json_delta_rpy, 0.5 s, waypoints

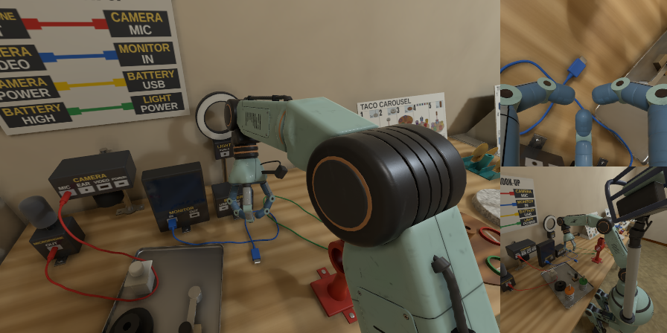R 434 68 94, -51 9 -85, -9 98 15, 21, tips 0 -18 133, 16 9 133, -16 9 133. Base. Camera 106 182 486, 78 -26 -56, -32 -95 0

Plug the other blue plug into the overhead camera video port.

{"arm": {"position": {"x": 1.3, "y": -2.8, "z": -42.0}, "rotation": {"roll": 7.7, "pitch": 1.5, "yaw": 10.0}, "thumb": {"thumb_x": 0.0, "thumb_y": -0.7, "thumb_z": 0.0}, "index": {"index_x": -0.1, "index_y": -0.1, "index_z": 0.1}, "middle": {"middle_x": -0.1, "middle_y": 0.2, "middle_z": 0.1}}, "base": {"forward": -0.1, "left": 0.0, "turn_left": 0.0}}
